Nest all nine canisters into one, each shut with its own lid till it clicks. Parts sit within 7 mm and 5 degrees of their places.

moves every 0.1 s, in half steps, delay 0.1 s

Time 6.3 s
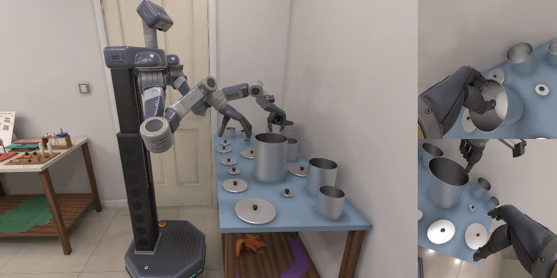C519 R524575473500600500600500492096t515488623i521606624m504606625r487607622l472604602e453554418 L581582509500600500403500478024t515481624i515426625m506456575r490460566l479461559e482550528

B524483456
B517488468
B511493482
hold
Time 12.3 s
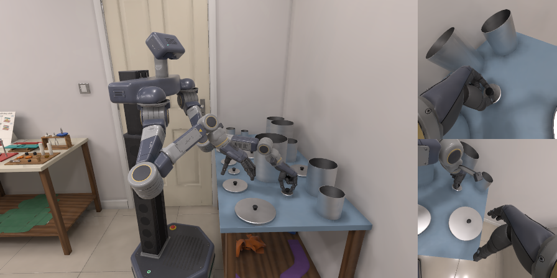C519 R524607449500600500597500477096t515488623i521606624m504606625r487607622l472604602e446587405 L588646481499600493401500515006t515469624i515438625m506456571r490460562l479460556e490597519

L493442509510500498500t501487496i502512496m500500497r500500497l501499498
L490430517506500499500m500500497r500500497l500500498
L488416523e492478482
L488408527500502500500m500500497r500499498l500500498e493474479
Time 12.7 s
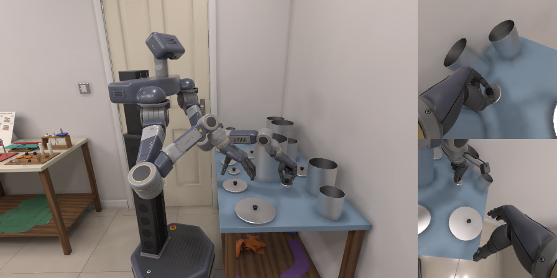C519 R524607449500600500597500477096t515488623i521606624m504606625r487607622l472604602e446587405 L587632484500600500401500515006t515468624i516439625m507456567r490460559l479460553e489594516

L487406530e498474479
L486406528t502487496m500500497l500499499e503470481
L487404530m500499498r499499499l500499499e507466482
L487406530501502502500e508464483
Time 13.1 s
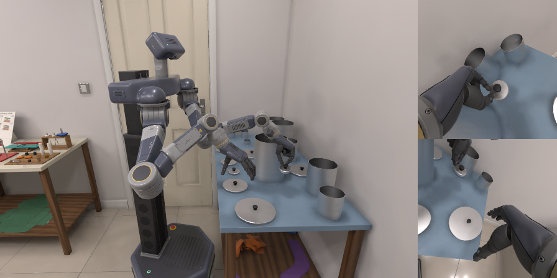C519 R524607449500600500597500477096t515488623i521606624m504606625r487607622l472604602e446587405 L584612489501600499401501515000t516460621i517447622m507456564r490459557l478459552e487589512

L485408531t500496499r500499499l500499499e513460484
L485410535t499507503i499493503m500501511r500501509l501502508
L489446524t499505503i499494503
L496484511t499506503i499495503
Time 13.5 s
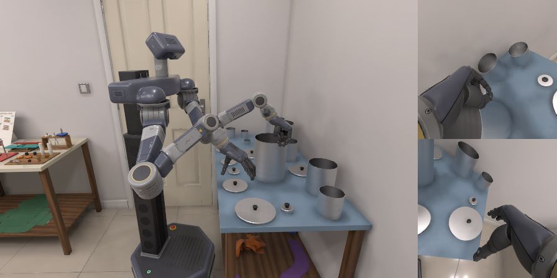C519 R524607449500600500597500477096t515488623i521606624m504606625r487607622l472604602e446587405 L581592496500600500401500516000t515462623i516444624m507457569r490460562l479460556e489581508

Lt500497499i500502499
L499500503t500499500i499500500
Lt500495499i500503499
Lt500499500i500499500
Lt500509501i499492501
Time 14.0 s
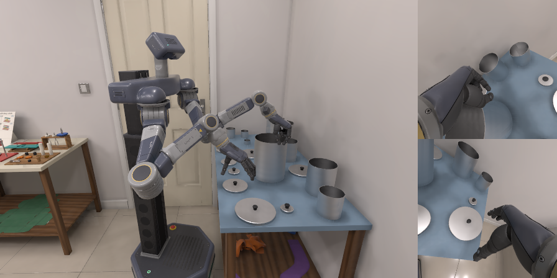C519 R524607449500600500597500477096t515488623i521606624m504606625r487607622l472604602e446587405 L581592496500600500401500516000t515461624i516443624m507456574r490460566l479461559e490580508

Lt500517501i499484501
Lt500517501i499485501
hold
Li500497500
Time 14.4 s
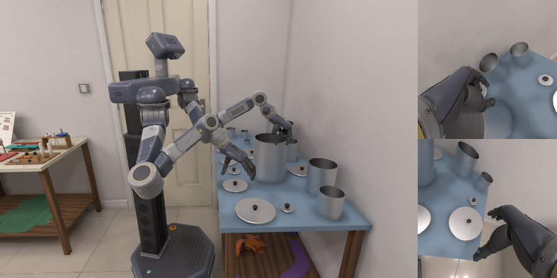C519 R524607449500600500597500477096t515488623i521606624m504606625r487607622l472604602e446587405 L581592496500600500401500516021t515478625i515428626m507456574r490460566l479461559e490580508

hold
hold
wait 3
R489500490500506500500 L497510488500506500500
R477500473500512500500 L497526473499512498500
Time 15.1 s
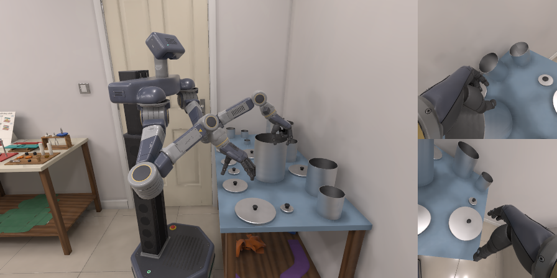C519 R524607449500600500597500477096t515488623i521606624m504606625r487607622l472604602e446587405 L581592496500600500401500516024t515480625i515426626m507456574r490460566l479461559e490580508

R466500456500516500500 L494542457499520498500
R458502444500520500500 L493552444500526500500
R449502433500526500500e420506513 L493564433500528500500
R447502427500528500500e417504519 L492572427500532500500
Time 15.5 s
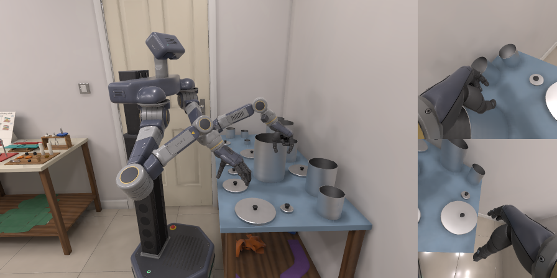C519 R517607440500600500594500466096t515488623i521606624m504606625r487607622l472604602e435589406 L581601487500600500405500530024t515480625i515426626m507456574r490460566l479461559e488584509

R453502436498524501500e431504521 L493574424500534500500
R463502450498520501500e449504518 L496572425497534499500
R475502467500514500500e467502514 L493574424497534499500
R482500479500510500500 L494574426497532499500
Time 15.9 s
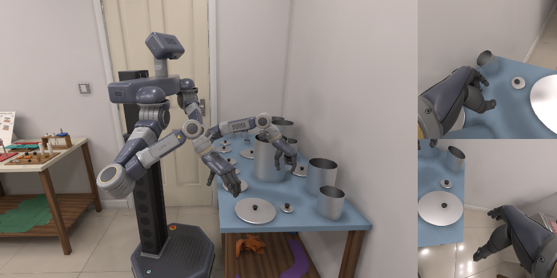C519 R507608425500600500586500449096t515488623i521606624m504606625r487607622l472604602e419590410 L579617470500600500415500553024t515480625i515426626m507456574r490460566l479461559e489587511

L495572433499530498500
R496498500 L497568442499526498500
L498564464497516499500
L497558484497508499500
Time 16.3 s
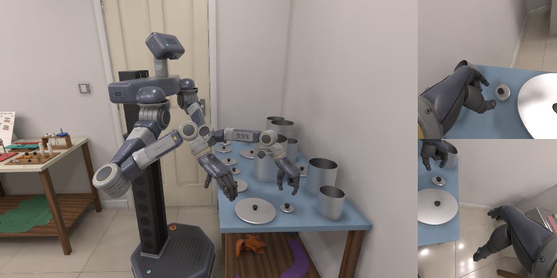C519 R505608422500600500584500445096t515488623i521606624m504606625r487607622l472604602e416590412 L578633455500600501429499571024t515480625i515426626m507456574r490460566l479461559e495586514

R499498503 L498546496
L501532502
L499522503
L499514503
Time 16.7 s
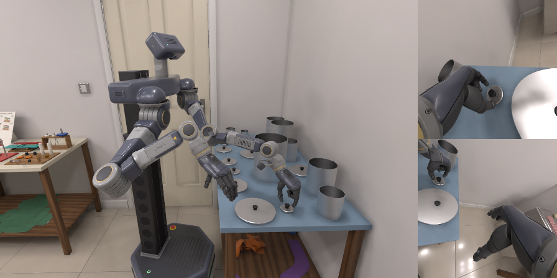C519 R505608422500600500584500445096t515488623i521606624m504606625r487607622l472604602e416590412 L578644452500600500432500573024t515480625i515426626m507456574r490460566l479461559e498588516

L499508503
hold
hold
L499498503
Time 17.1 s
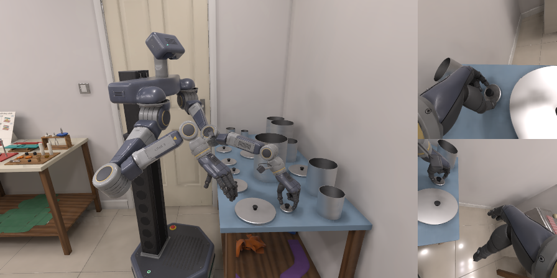C519 R505608422500600500584500445096t515488623i521606624m504606625r487607622l472604602e416590412 L578647452500600500432500573024t515480625i515426626m507456574r490460566l479461559e498588517

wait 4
L502500504494500507500t500489500i500509500
L505504507488500514500t500485500i500512500
L505502507490500511500t500486500i500513500
Lt500496499i500504499
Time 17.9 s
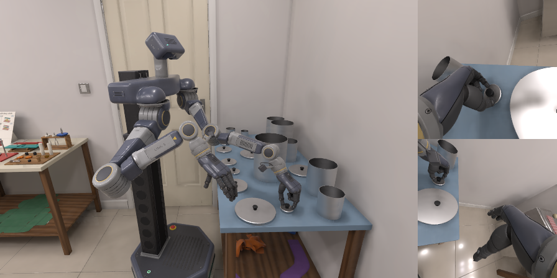C519 R505608422500600500584500445096t515488623i521606624m504606625r487607622l472604602e416590412 L579647452495600496432500573012t515472625i515433626m507456574r490460566l479461559e501587517

Lt501494497i501506497m500500498r500500498l500500499
Lt501489495i502511495m500500497r500500497l500500497
L498490501501500497500t501487495i502512496m500500497r500500497
L499480503503500497500m500500497r500500497l501499497
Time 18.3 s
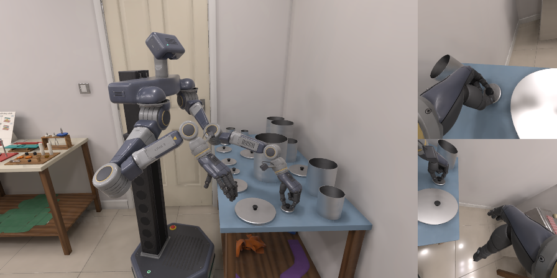C519 R505608422500600500584500445096t515488623i521606624m504606625r487607622l472604602e416590412 L579648452493600494432500573006t515468624i515438624m507456572r490460564l479461558e502587518

L497466503506500493500t502488497m500500497r500500497e487490484
L496452506508500492500m500500497l501499498
L495440519506496493500m500500497r500499497l500500498
L500430539505492496500
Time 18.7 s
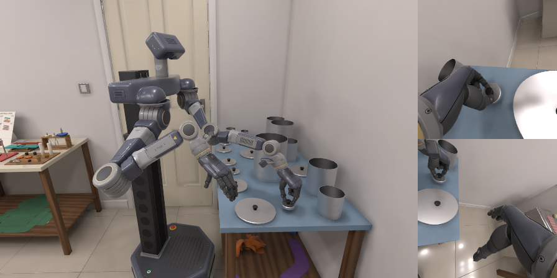C519 R505608422500600500584500445096t515488623i521606624m504606625r487607622l472604602e416590412 L579641453497600498432500573005t515467624i516438624m507456568r490460561l479460555e498586515

L499422557504490498500m500500497r500499497l500500498
L502416569502488499500
L501416574500486500500m500500497r500499498l500499498
L501416574500486500500e491488489
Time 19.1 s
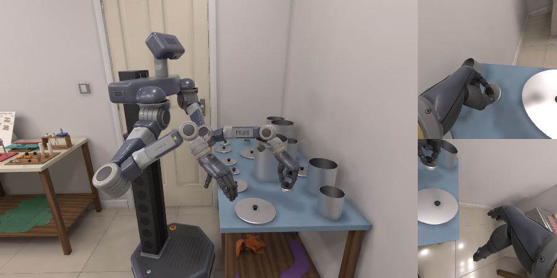C519 R505608422500600500584500445096t515488623i521606624m504606625r487607622l472604602e416590412 L580624464500600500426500568005t515467624i515438625m507456565r490459557l479460552e492587513

L501416574501486502500
L502416575501486502500
L502416575501486502500
L502416575500484500500
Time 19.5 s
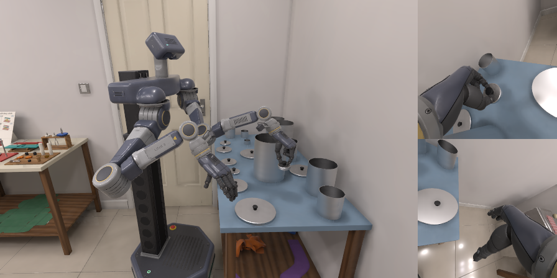C519 R505608422500600500584500445096t515488623i521606624m504606625r487607622l472604602e416590412 L580606479500600500419500559005t515467624i515438625m507456563r490458556l478459551e491585511

L502420580502484499500e518468492
L502426586503484501500e522466495
L504444594501482502500e525476502
L503462603500480500500e526490509
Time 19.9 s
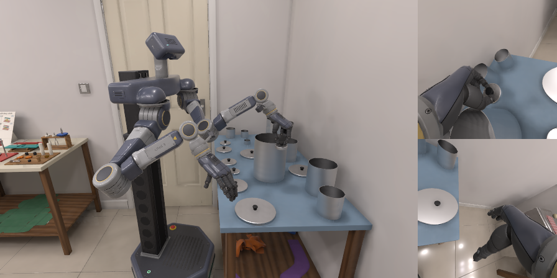C519 R505608422500600500584500445096t515488623i521606624m504606625r487607622l472604602e416590412 L581589496500600500413500549005t515467624i515438625m507456563r490458556l478459551e494578509

L503478608500480500500e527496512
L503486608501480502500e528498514
L501490593501482502500e528498514
L501492574500486500500e523498512
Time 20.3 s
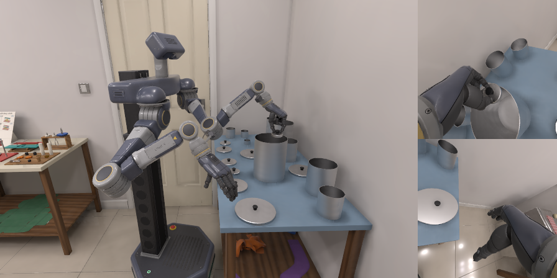C519 R505608422500600500584500445096t515488623i521606624m504606625r487607622l472604602e416590412 L582583519500600500406500535005t515467624i515438625m507456563r490458556l478459551e500577512

L501494552500490500500
L499494533500494500500
L498498516
L499498507
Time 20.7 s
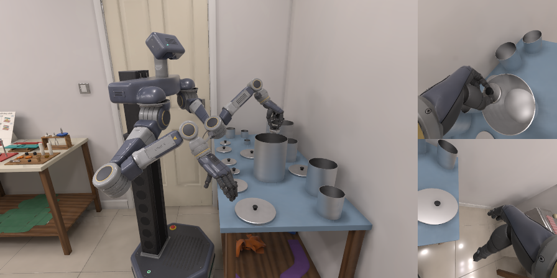C519 R505608422500600500584500445096t515488623i521606624m504606625r487607622l472604602e416590412 L582582531500600500404500527005t515467624i515438625m507456563r490458556l478459551e504577514

hold
hold
B500501501
B499509508
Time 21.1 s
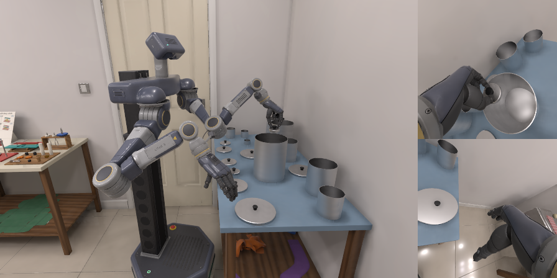C519 R505608422500600500584500445096t515488623i521606624m504606625r487607622l472604602e416590412 L582582532500600500404500527005t515467624i515438625m507456563r490458556l478459551e504577514

B497524520
B494539533
B492548541
B492550542
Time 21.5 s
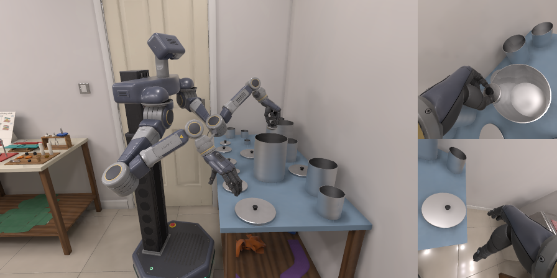C519 R512609434500600501587500450096t515488623i521606624m504606625r487607622l472604602e424590420 L582582548500600501402500522005t515467624i515438625m507456563r490458556l478459551e506577527

B494544536
B496531526
B498514513
hold
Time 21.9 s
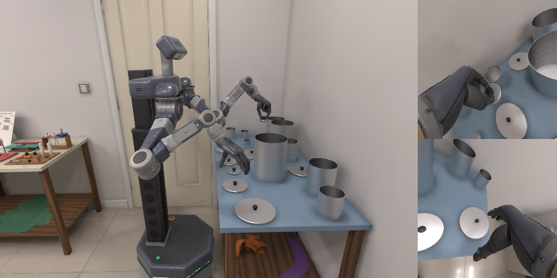C519 R522608466500600499592500460096t515488623i521606624m504606625r487607622l472604602e436590439 L580582587500600499401500511005t515467624i515438625m507456563r490458556l478459551e506577554

hold
hold
hold
hold
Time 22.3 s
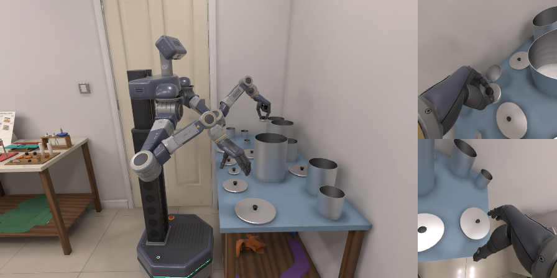C519 R523609464500600501592500460096t515488623i521606624m504606625r487607622l472604602e436590439 L580582584500600500401500511005t515467624i515438625m507456563r490458556l478459551e506577555

hold
hold
hold
hold
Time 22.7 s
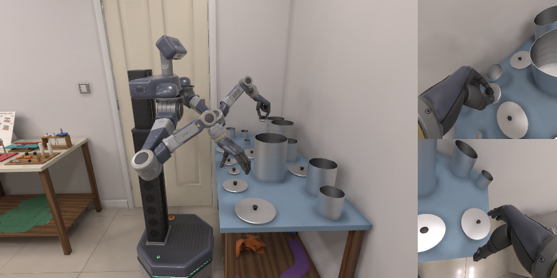C519 R523608465500600500592500460096t515488623i521606624m504606625r487607622l472604602e437590440 L580582586500600500401500511005t515467624i515438625m507456563r490458556l478459551e506577555

L496510519500496500500
L493520539500494500500
L491532558500490500500
L490542568500486500500
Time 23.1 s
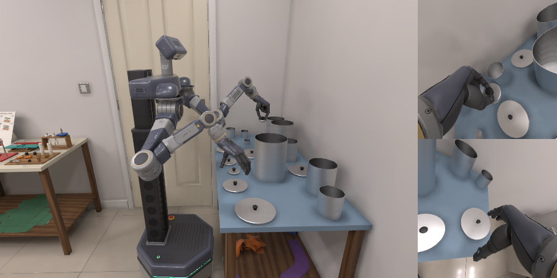C519 R523608465500600500592500460096t515488623i521606624m504606625r487607622l472604602e437590440 L579584590500600500400500508005t515467624i515438625m507456563r490458556l478459551e506578556

L487550581500484500500
L487554592500482500500e509528527
L488556594500482500500e509526529
L486556594500482500500e508528533
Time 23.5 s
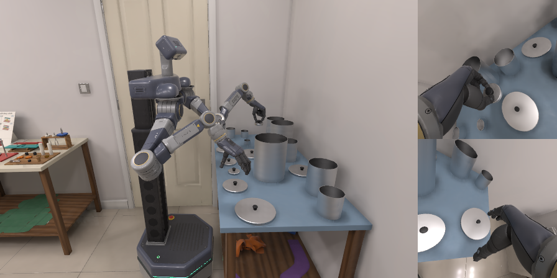C519 R523608465500600500592500460096t515488623i521606624m504606625r487607622l472604602e437590440 L577595607500600500400500496005t515467624i515438625m507456563r490458556l478459551e508585562

L486558594500482500500e508528535
L486558594500482500500e509526537
L488556594500482498500e509524539
L488556594500482498500e510522541
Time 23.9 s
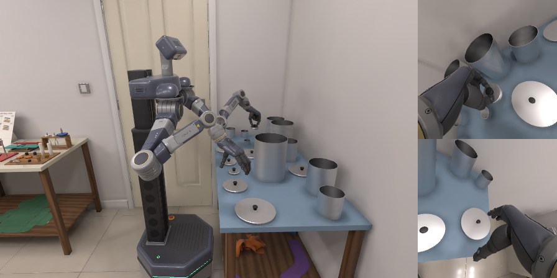C519 R523608465500600500592500460096t515488623i521606624m504606625r487607622l472604602e436590440 L574608627499600500402499483005t515467624i515438625m507456563r490458556l478459551e510590570

L486558594500482500500e510520541
L485556592502482500500e510518543
L488554587502482500500e510516541
L488550579500484500500e508512541
